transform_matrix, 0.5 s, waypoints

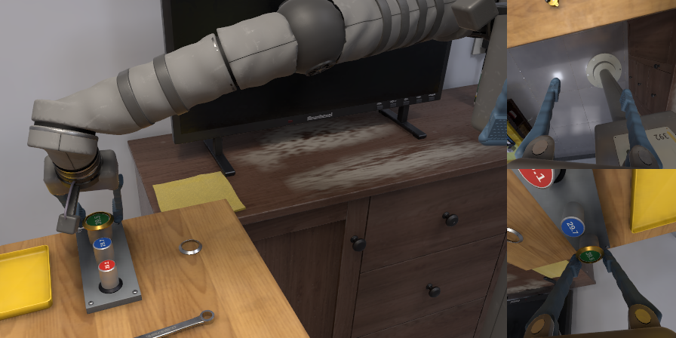R 682 -371 54, -12 -47 -88, 97 -25 0, 45. L 320 107 308, 0 0 -100, -43 -90 0, 124. Camera 747 386 561, -37 -78 -51, -90 43 0
right matrix: 0.216 0.969 -0.123 0.682 0.848 -0.248 -0.468 -0.371 -0.483 -0.003 -0.875 0.054; gripper: 0.045
left matrix: 0.904 -0.427 -0.001 0.320 -0.427 -0.904 -0.001 0.107 0.000 0.001 -1.000 0.308; gripper: 0.124

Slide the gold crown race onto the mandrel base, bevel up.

right matrix: 0.216 0.969 -0.123 0.682 0.849 -0.248 -0.467 -0.371 -0.483 -0.004 -0.876 0.033; gripper: 0.036
